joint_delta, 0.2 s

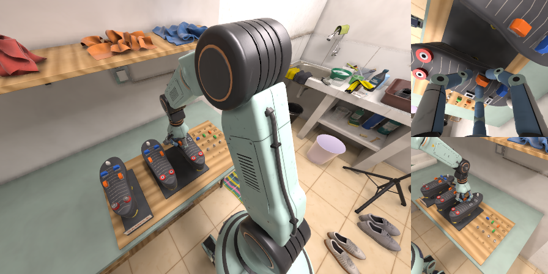R joints 0 18 108 0 45 0, 459 1 174, 4 0 -100, 100 0 4, 29, tips 0 -22 146, 19 11 146, -20 11 146. Torso joints 285. Base. Camera 35 163 714, 53 -40 -75, -60 -80 0

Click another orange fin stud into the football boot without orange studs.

R499495498500507501502t500499500i501501500m500500501 B500500500
